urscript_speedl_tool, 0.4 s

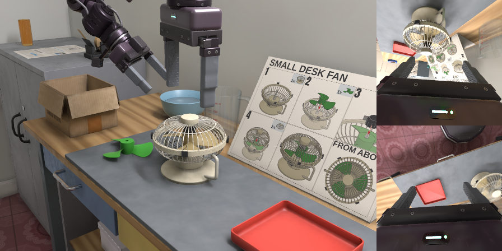R 1 163 574, 0 100 0, -44 0 90, 110. L -81 255 962, 69 69 -22, 33 -3 94, 110. Base. Camera 483, 0 36 93, 100 0 0

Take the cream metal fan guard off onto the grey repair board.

speedl(in_tool([0.000, 0.001, 0.000, 0.00, 0.00, 0.00]), a=5) # right
rq_move(0) # right
speedl(in_tool([0.020, 0.013, -0.014, 0.03, 0.05, -0.05]), a=5) # left
rq_move(0) # left
set_base([0.000, 0.000, 0.000])
